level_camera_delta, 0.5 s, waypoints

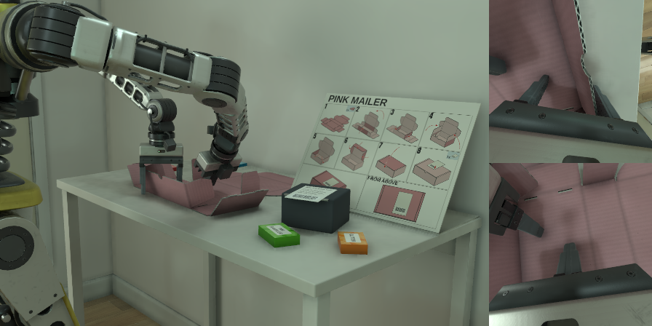R -100 354 1440, -36 83 43, 76 -1 65, 0. L -219 356 1435, -4 100 0, -99 -4 -16, 80. Base. Camera 1172, 0 19 98, 100 0 0

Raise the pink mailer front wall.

R492517501498498501500 L504501516499505505499 B500500500
